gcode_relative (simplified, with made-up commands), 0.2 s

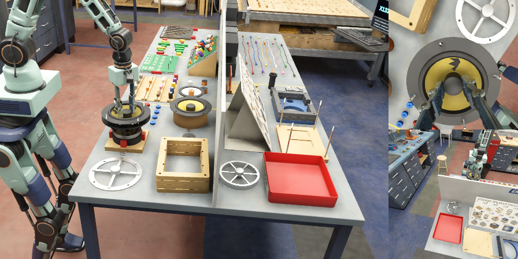R 425 -17 151, 0 1 -100, -71 -70 -1, 40. Base. Camera 739 -1230 831, -3 85 -53, 100 6 4

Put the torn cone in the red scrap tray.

G91 G1 X-0.8 Y0.1 Z27.6 A0.0 B0.0 C0.0 S34.3
